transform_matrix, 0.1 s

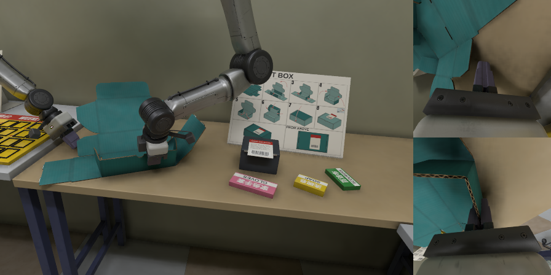R -44 -78 46, 34 9 -94, -91 -23 -35, 3. L 117 194 25, -17 -59 -79, 41 68 -61, 0. Base. Camera -771 -123 457, 90 -14 -42, -13 -99 5
right matrix: 0.250 -0.908 0.336 -0.044 -0.968 -0.233 0.090 -0.078 -0.004 -0.347 -0.938 0.046; gripper: 0.003
left matrix: -0.897 0.407 -0.171 0.117 0.424 0.684 -0.594 0.194 -0.125 -0.606 -0.786 0.025; gripper: 0.000
base: 0.000 0.000 0.000

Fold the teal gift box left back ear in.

right matrix: 0.252 -0.910 0.329 -0.043 -0.968 -0.236 0.087 -0.078 -0.002 -0.341 -0.940 0.042; gripper: 0.000
left matrix: -0.910 0.393 -0.131 0.116 0.376 0.653 -0.658 0.182 -0.173 -0.648 -0.742 0.027
